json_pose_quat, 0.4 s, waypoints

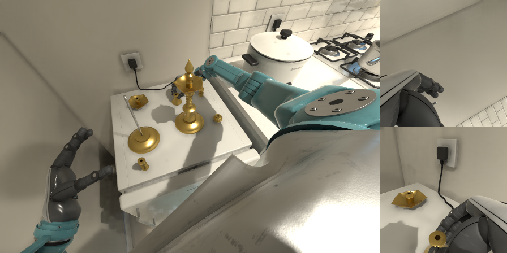R 577 -395 45, -2 63 -78, 100 4 0, 19, tips 16 29 124, 21 63 125, 4 62 125. L 347 -6 278, 0 -94 35, -100 0 0, 96, tips 15 12 123, 21 -106 124, 4 -106 125. Base. Head -43 53. Camera 104 -50 562, 44 -40 -80, -68 -74 0
{"right": {"position": [0.577, -0.395, 0.045], "rotation": [0.241, -0.654, -0.678, -0.232], "gripper": 0.019, "thumb": [0.016, 0.029, 0.124], "index": [0.021, 0.063, 0.125], "middle": [0.004, 0.062, 0.125]}, "left": {"position": [0.347, -0.006, 0.278], "rotation": [0.581, 0.405, -0.404, 0.579], "gripper": 0.096, "thumb": [0.015, 0.012, 0.123], "index": [0.021, -0.106, 0.124], "middle": [0.004, -0.106, 0.125]}, "base": [0.000, 0.000, 0.000], "head": [-0.743, 0.929]}

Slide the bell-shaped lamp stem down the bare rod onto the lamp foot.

{"right": {"position": [0.577, -0.395, 0.049], "gripper": 0.004, "thumb": [0.017, 0.045, 0.119], "index": [0.020, 0.051, 0.121], "middle": [0.005, 0.057, 0.123]}, "head": [-0.741, 0.928]}
